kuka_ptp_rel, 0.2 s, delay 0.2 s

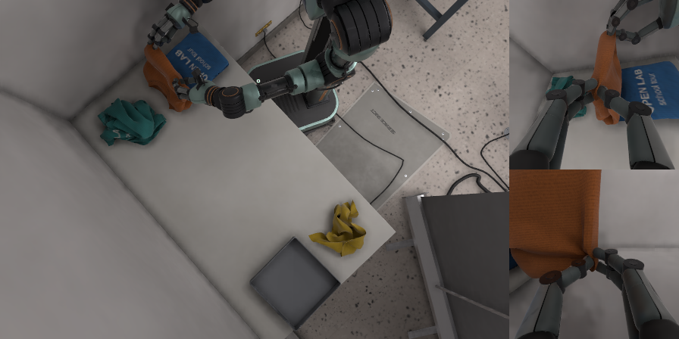R joints -16 -7 97 84 -28 -95, 521 -93 208, 88 46 -14, 12 6 99, 0, tips 0 -8 144, 12 6 147, -12 7 146. L joints -11 -6 109 43 -62 4, 487 62 212, 57 -64 -51, -82 -43 -38, 0, tips 0 12 145, 12 -4 147, -12 -5 147. Torso joints 888. Base. Camera 396 510 1322, -4 -10 -99, -94 33 0

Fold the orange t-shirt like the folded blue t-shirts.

R: PTP_REL {A1 -0.32, A2 -0.02, A3 -0.38, A4 0.80, A5 0.53, A6 -1.16}
L: PTP_REL {A1 -0.47, A2 -0.14, A3 -0.40, A4 0.50, A5 0.08, A6 0.04}
